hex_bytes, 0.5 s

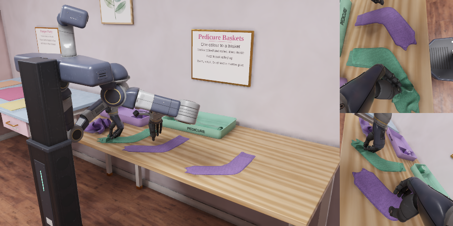R -107 664 1553, 0 100 1, -13 -1 99, 35, tips 15 22 124, 21 72 125, 4 71 125, -12 71 121, -28 74 109. L -364 722 1704, -50 86 -2, -86 -50 2, 0, tips 14 -41 125, 21 -52 126, 4 -51 125, -13 -47 122, -27 -49 110. Base. Camera 751, -1 32 95, 100 2 0

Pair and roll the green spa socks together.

800800800800800800A388008008008008008008008008008008008008008008008037E87DE8027DC80ACEF7DA9E38848126A38417F76F78287FF7467FE7F775A7FF800800800
